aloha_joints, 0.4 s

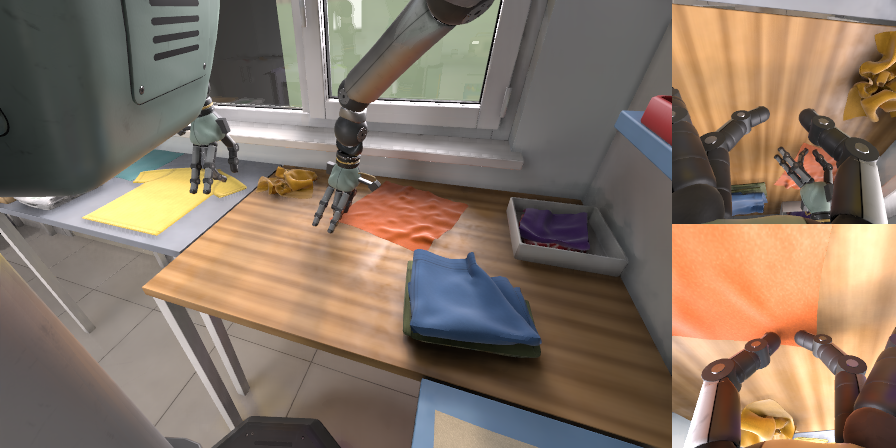R joints 77 30 -120 76 -44 -2 -14, 559 -199 19, 7 11 -99, -88 47 -1, 13, tips 0 -13 145, 23 103 129, 0 18 147, -23 104 128. L joints 92 25 -116 97 -57 -1 -35, 522 84 160, 4 -12 -99, 96 -28 8, 28, tips 0 24 145, 23 -98 133, 0 -22 147, -23 -103 129. Torso joints 837. Base. Camera -160 -244 482, 81 8 -58, 6 -100 -5
[1.609, 0.428, -2.027, 1.688, -0.999, -0.021, -0.618, 0.22, 0.000, 0.024, 0.145, 0.023, -0.098, 0.133, 0.000, -0.022, 0.147, -0.023, -0.103, 0.129, 1.337, 0.522, -2.094, 1.327, -0.772, -0.030, -0.248, 0.10, 0.000, -0.013, 0.145, 0.023, 0.103, 0.129, 0.000, 0.018, 0.147, -0.023, 0.104, 0.128, 0.837, 0.000, 0.000, 0.000]

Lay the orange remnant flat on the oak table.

[1.610, 0.428, -2.026, 1.689, -1.000, -0.019, -0.618, 0.23, 0.000, 0.025, 0.145, 0.023, -0.103, 0.129, 0.000, -0.022, 0.147, -0.023, -0.103, 0.129, 1.332, 0.432, -2.095, 1.341, -0.785, -0.061, -0.185, 0.13, 0.000, -0.012, 0.144, 0.023, 0.105, 0.127, 0.000, 0.020, 0.149, -0.023, 0.103, 0.129, 0.835, 0.000, 0.000, 0.000]
